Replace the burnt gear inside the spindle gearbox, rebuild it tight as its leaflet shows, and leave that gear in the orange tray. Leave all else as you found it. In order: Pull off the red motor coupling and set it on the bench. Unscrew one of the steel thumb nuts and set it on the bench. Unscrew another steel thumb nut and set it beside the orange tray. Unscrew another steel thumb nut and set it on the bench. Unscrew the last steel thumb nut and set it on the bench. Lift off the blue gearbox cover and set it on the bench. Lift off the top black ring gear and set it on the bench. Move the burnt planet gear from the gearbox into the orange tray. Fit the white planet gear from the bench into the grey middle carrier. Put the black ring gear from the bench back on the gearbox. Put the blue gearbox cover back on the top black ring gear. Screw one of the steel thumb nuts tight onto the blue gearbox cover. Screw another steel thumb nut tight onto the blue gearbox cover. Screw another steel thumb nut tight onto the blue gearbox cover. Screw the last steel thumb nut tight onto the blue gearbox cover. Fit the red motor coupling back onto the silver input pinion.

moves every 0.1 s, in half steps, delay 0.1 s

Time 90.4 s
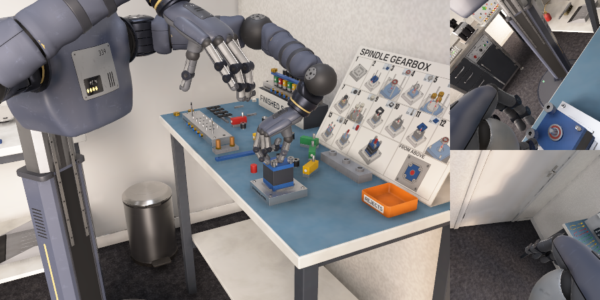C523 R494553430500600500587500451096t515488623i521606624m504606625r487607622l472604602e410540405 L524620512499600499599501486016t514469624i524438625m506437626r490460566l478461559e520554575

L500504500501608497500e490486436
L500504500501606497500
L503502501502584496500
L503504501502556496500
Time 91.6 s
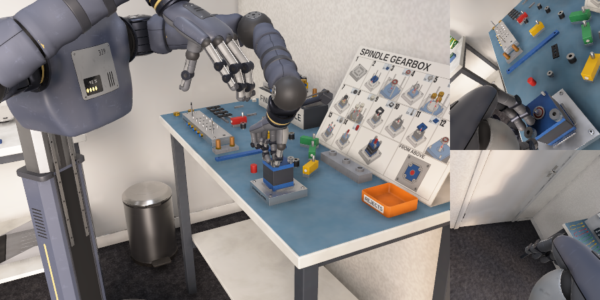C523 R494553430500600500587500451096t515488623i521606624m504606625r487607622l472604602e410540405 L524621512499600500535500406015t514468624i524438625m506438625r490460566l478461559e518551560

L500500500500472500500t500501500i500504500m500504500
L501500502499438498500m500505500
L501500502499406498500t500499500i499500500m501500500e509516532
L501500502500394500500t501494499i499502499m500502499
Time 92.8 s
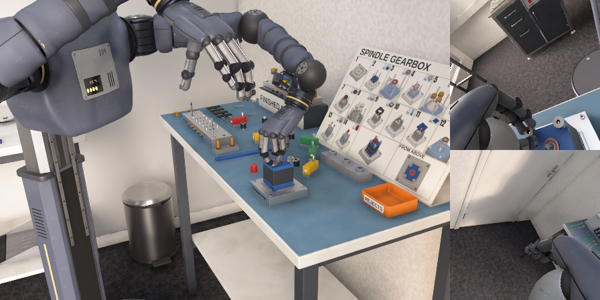C523 R494553430500600500587500451096t515488623i521606624m504606625r487607622l472604602e410540405 L525622512500600501576499565007t515465624i524442625m506443625r490460560l479461555e519553596

L500500500497414499500e483456550
L500500500500424500500t500490497r500499498l500499498
L498500501500438500500
L498500501499450498500
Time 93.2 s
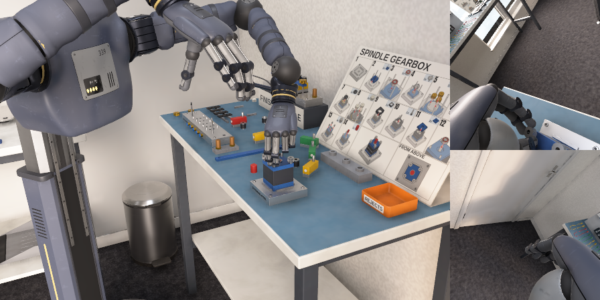C523 R494553431500600500587500451096t515488623i521606624m504606625r487607622l472604602e410540405 L524621512500600501519499598007t515465624i524442625m506443625r490459558l479460553e515544607

L498500501500454500500r499499499l500499499
L498500501501454502500t500494498i499504499m500503499e497482499
L497500499501450502500m500503498r500499499l500499499e500518512
L498500501500444500500m500504498r500499499
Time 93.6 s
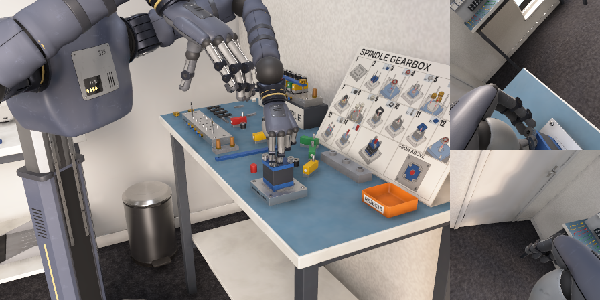C523 R494553430500600500587500451096t515488623i521606624m504606625r487607622l472604602e410540405 L524621512500600501482499598008t514465624i524442625m506443625r490458556l478459551e514536607

L498500501502440499500t501492498
L498500501502436499500t502490497i499505498m500506498
L500500500502420499500
L500500500500402500500e520516440
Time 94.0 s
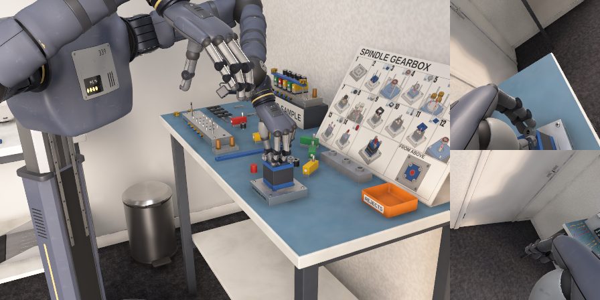C523 R494553430500600500587500451096t515488623i521606624m504606625r487607622l472604602e410540405 L524621512499600501441499581008t514465624i524442625m506442625r490457556l478458551e515542607

L499500498500394500500t501491497
L499500498502392499500
L500500500503390498500e515518394
L500500500504392500500
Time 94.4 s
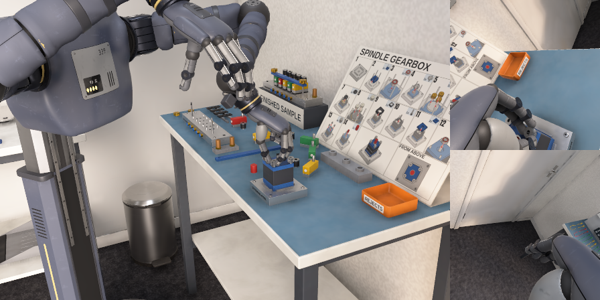C523 R494553431500600500587500451096t515488623i521606624m504606625r487607622l472604602e410540405 L524621512499600499401499517008t514465624i524443625m506443625r490457556l478458551e519547591

L499500498503416501500e502516425
L497498499503448501500
L498500501503474501500
hold
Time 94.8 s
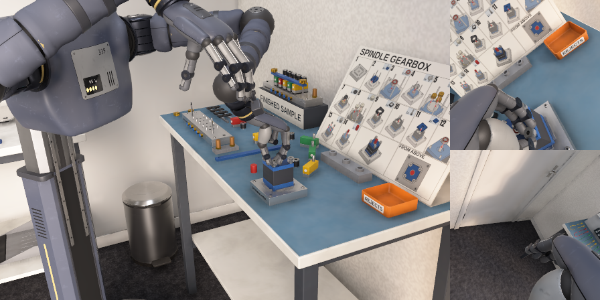C523 R494553430500600500587500451096t515488623i521606624m504606625r487607622l472604602e410540405 L524621512500600500410500457008t514466624i524443625m506443625r490457556l478458551e520550576

Lt501493498i500503499m500503498
hold
Lt501495499i499502500m500503499
L500498500500502500500t500498500i499501500m500501500
L500496500500504500500t500501500i499500500m500500501
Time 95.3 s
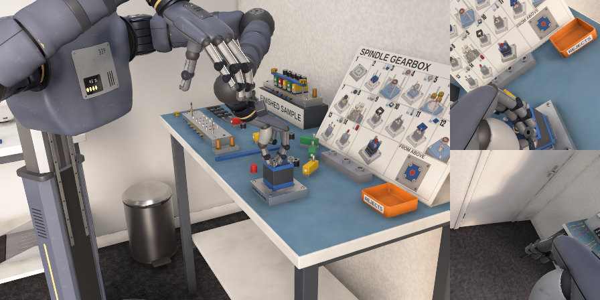C523 R494553430500600500587500451096t515488623i521606624m504606625r487607622l472604602e410540405 L524621512500600500411500454008t515466624i524442626m507443625r490457556l478458551e520550575

L498496501500516500500t500502500i500499500m500498500
L498494501500532500500t500503499i500497499m500497499
L500494500498562501500
L500498500498592501500t500501500m500498500e495476579
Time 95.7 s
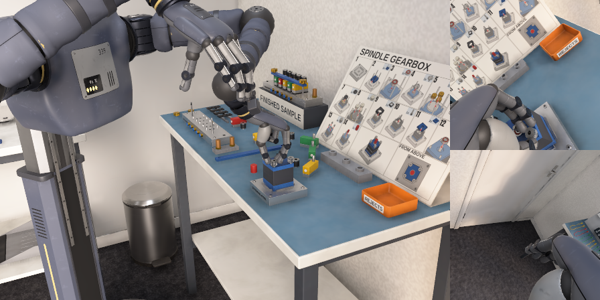C523 R494553430500600500587500451096t515488623i521606624m504606625r487607622l472604602e410540405 L524620512500600500404500472013t514468624i524440625m507440625r490457556l478458551e520549577

L499500503500606500500
L498498504500608500500i500499500m500498500r500502502l500501501
L499498503498606501500i500499501r500502506l501502505e478488596
L501500502498604501500r500501505l500501504
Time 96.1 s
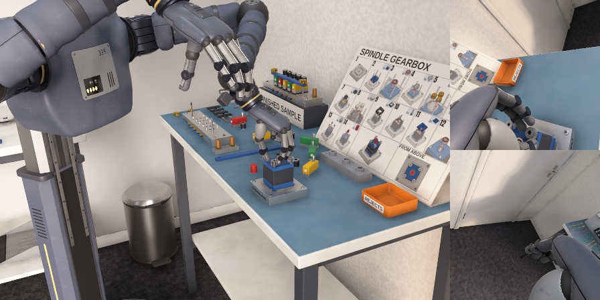C523 R494553431500600500587500451096t515488623i521606624m504606625r487607622l472604602e410540405 L524620512500600501412499548016t514469624i524438625m507438625r490459557l478459551e518546597

L500500500498588501500t501500500i500499500r500500503l501502503e482474548
L500500500498570501500r500500502l501501504
L502498499498560501500r500500502
L501500502498556501500r500500502l500499503e495470499
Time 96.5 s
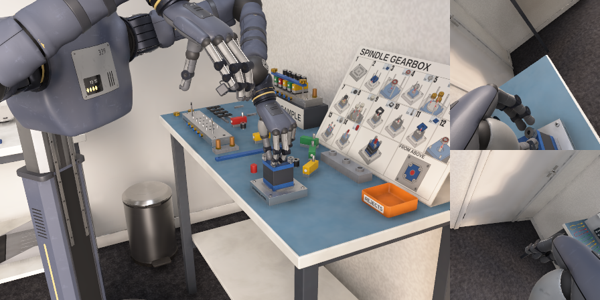C523 R494553430500600500587500451096t515488623i521606624m504606625r487607622l472604602e410540405 L524620512500600501457499591017t515469624i524437625m507437625r490459562l479461557e514540608

L503498501498552501500r500500502l500500501
L504498500498548501500r500500502l500500501e501512502
L502500499500548500500r500500502
L498502501500548500500
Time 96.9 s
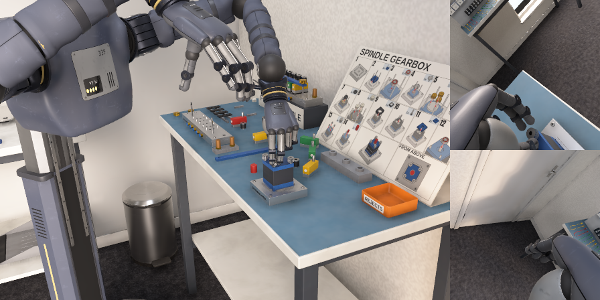C523 R494553430500600500587500451096t515488623i521606624m504606625r487607622l472604602e410540405 L525620512500600501495499600017t515469624i524437625m507437625r490459565l479461559e514538607

L500500500500556500500
L500500500500570500500
L500500500498580501500
L500500500498590501500e517530446
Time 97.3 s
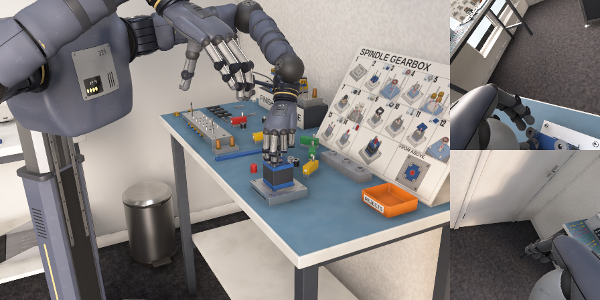C523 R494553431500600500587500451096t515488623i521606624m504606625r487607622l472604602e410540405 L525620512500600501541499591017t515469624i524437625m507437625r490459565l479461559e516547606

L499500498500600500500
L499500498500606500500e519514406
L499502498500610500500
L501500497500610500500e505502397
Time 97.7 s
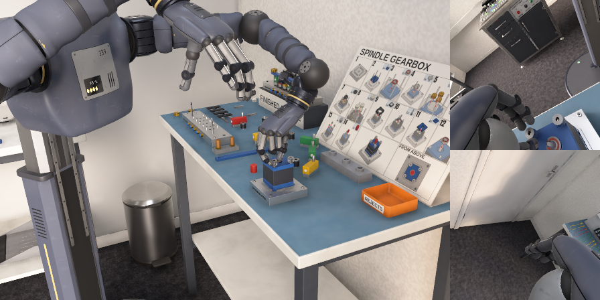C523 R494553430500600500587500451096t515488623i521606624m504606625r487607622l472604602e410540405 L524620512500600500593501537017t515469624i524437625m507437625r490459565l479461559e519553591

L500500500502608499500
L500500500501608497500
L500504500501608497500e492492423
L503504501502608496500
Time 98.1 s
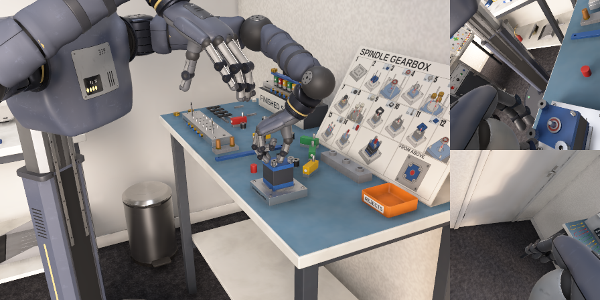C523 R494553430500600500587500451096t515488623i521606624m504606625r487607622l472604602e410540405 L524620512498600499590501457017t515469624i524437625m507437625r490459565l479461559e520554571

L503502501502608496500e490480448
L502502499501586497500
L502502499501554497500
L501502502501528497500
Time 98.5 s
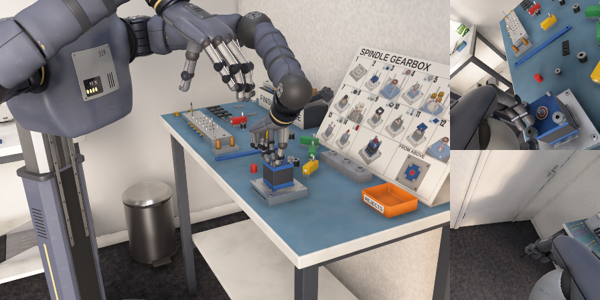C523 R494553430500600500587500451096t515488623i521606624m504606625r487607622l472604602e410541405 L524621512499600500542500409017t515469624i524437625m507437625r490459565l479461559e518551560

hold
hold
hold
L500500500500498500500t500499500i500501500m500502500
L500500500500494500500t500496500i500504500m500505500
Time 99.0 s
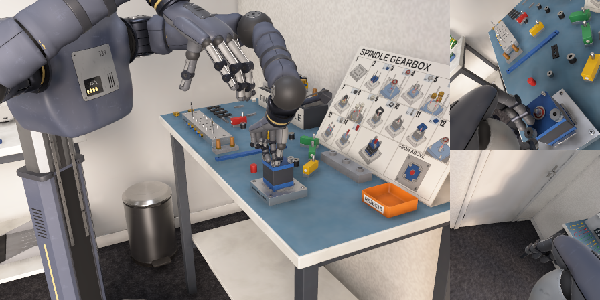C523 R494553430500600500587500451096t515488623i521606624m504606625r487607622l472604602e410540405 L524621512500600500534500406017t515469624i524437625m507437625r490459565l479461559e518550560

L500500500500486500500
L501500502500472500500t500496500i500504500m500505500
L501500502500438500500t500501500i500504500m500501500e504512514
L500500500500406500500t500498499i500501500m500501499
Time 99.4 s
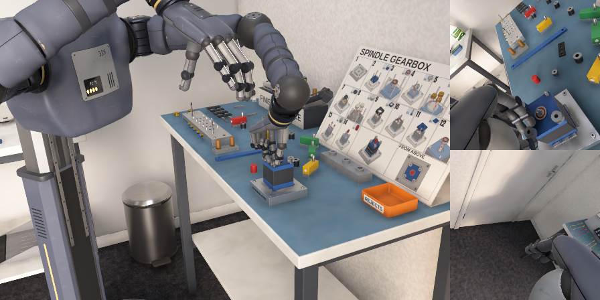C523 R494553430500600500587500451096t515488623i521606624m504606625r487607622l472604602e410540405 L524621512500600500545500411010t515466624i524441625m507441626r490459565l479461559e518551560

L500502500500394500500t501493498i499501499m499503498r500500499l500500499e508512546
L501502502500392500500t502488496i499503498m499506497r500500497l501500497
Re500502500 L501500502500392500500e509504578
L499498503498392501500t502491497i499504498r500500497l501499497
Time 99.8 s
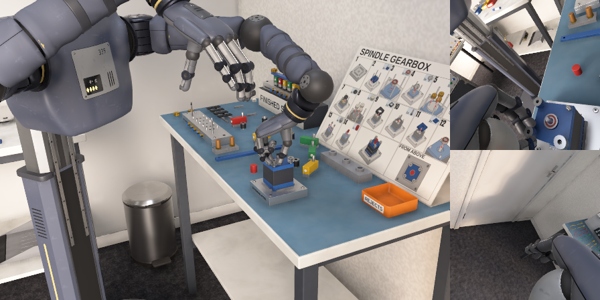C523 R494553430500600500587500451096t515488623i521606624m504606625r487607622l472604602e410540405 L525621512500600501594500467008t514465624i524441625m506442625r490459564l479461558e520554570

L499498503499390498500r500500497l501499497e500496602
L497498502499390498500
L497498502497392499500i499505499r500500497l500500498e488486602
L498498501498394501500
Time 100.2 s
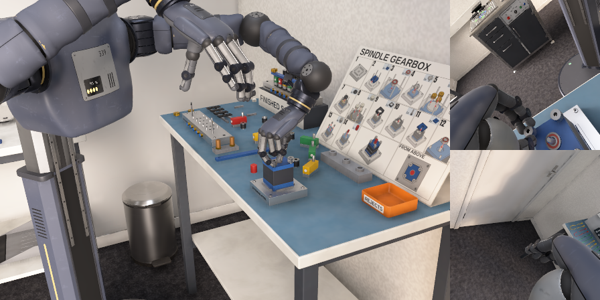C523 R494553430500600500587500451096t515488623i521606624m504606625r487607622l472604602e410541405 L525622512500600501588499548007t514464623i523441624m506443625r490460560l479460554e520554590

L498498501498404501500r500499497l500500498e481474571
L497498499499414498500e483454550
L497498499501424497500
L497498499499438498500t503491498r499499499l500499499
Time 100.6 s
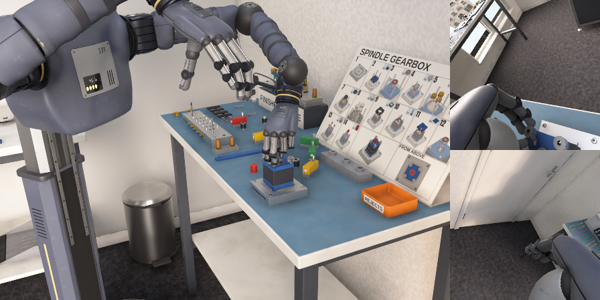C523 R494553431500600500587500451096t515488623i521606624m504606625r487607622l472604602e410540405 L525622512499600501532499595007t514464623i524442625m506443624r490459557l479460552e516547606

L497498499497448499500
L498498501500452500500t502492498i499503499m500503499r500499499
L497500499501452502500t502493498m500502499r500499499l500499499e498478497
L497500499500448500500t502495498m500502499
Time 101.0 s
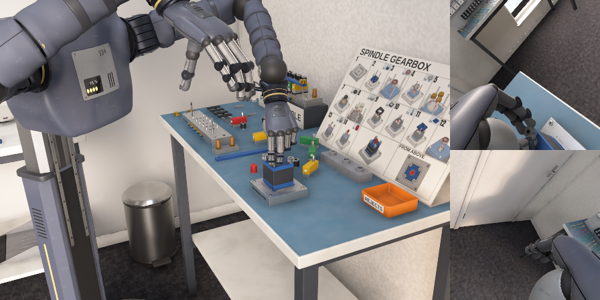C523 R494553431500600500587500451096t515488623i521606624m504606625r487607622l472604602e410540405 L524621513500600500490500599007t515464624i524441625m506443625r490458556l478459551e514537607

L497500499500446500500t502493498m500503499
L497500499500444500500t502492498i499504499m500504499
L499500498500440500500t503491497
L499500498502424499500i499505498e514520469
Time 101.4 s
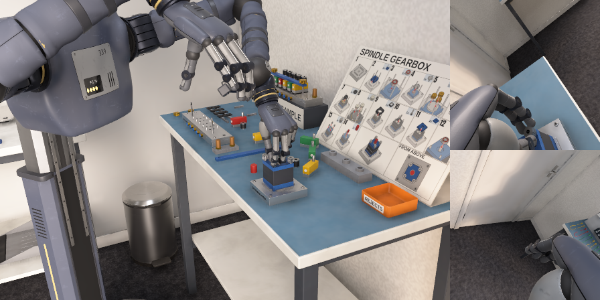C523 R494553431500600500587500451096t515488623i521606624m504606625r487607622l472604602e410540405 L524621513499600500452500588007t514464624i523441625m506442625r490457556l478458551e514540608

L499500498502406499500m500504498
L499500498502396499500e522512415
L499500498502390499500
L501498497502390499500e516514396
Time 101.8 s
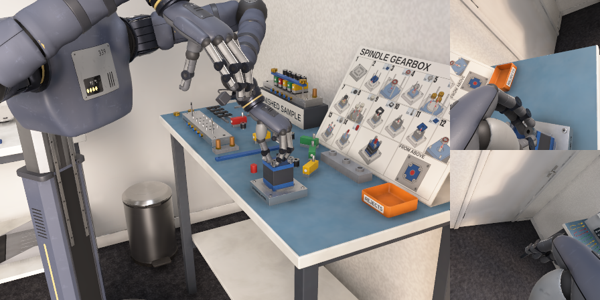C523 R494553431500600500587500451096t515488623i521606624m504606625r487607622l472604602e410540405 L524621512499600500408500539007t515465624i523442625m506443625r490457556l478458551e518544597

L501498497503392501500
L499500498503414501500e503516426
L500498500503444501500
L500498500503472501500
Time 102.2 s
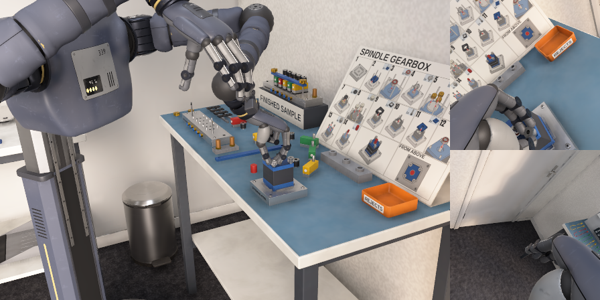C523 R494553430500600500587500451096t515488623i521606624m504606625r487607622l472604602e410540405 L524621512500600499406500465007t515465624i523442625m506443625r490457556l478458551e520548577

L500498500503490501500
hold
hold
L500498500500502500500t502492498i500503499m500503499
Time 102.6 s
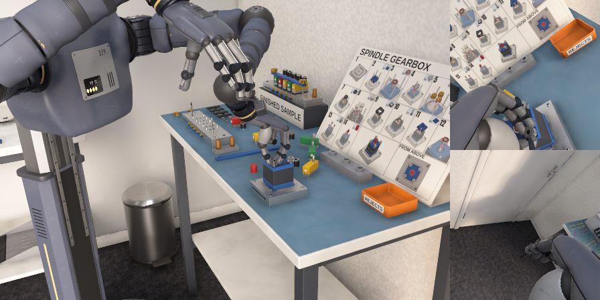C523 R494553431500600500587500451096t515488623i521606624m504606625r487607622l472604602e410540405 L524621512500600500411500453007t515465624i523442625m506443625r490457556l478458551e520549574

L500496500500506500500t501497499i500501499m500501499
L500494500500518500500t500501500i500499500m500499500
L500494500500534500500t500502500i500498500m500498500
L500494500500566500500t500502500m500498500e499480554
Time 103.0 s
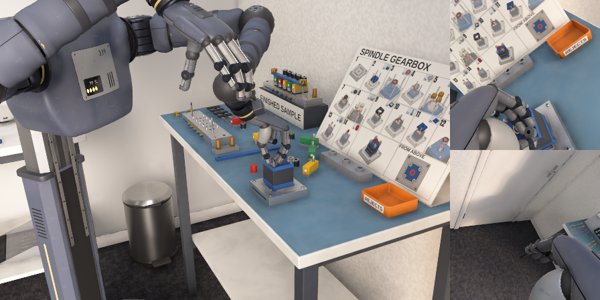C523 R494553430500600500587500451096t515488623i521606624m504606625r487607622l472604602e410540405 L524621512500600500409500460009t515466624i523441624m506442625r490457556l478458551e520548576

L498496501501594502500
L498500504501606502500e489484597
L500502504498608501500i500499500m500498500r500501502l500501502
L499500503498606501500m500497500r500501504l500501503e478490596
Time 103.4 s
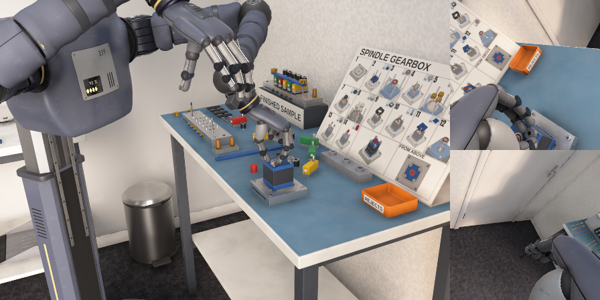C523 R494553430500600500587500451096t515488623i521606624m504606625r487607622l472604602e410540405 L524620512500600501402499522013t515468624i523440625m506440625r490457556l478458551e519544591

L498500501498602501500t500501500i500498500r500503505l501502506e477482576
L500500500498586501500t500501501i500498501r500501506l500500504e482472545
L501500502498566501500l500500502
L500500500498556501500r500499503l500500502
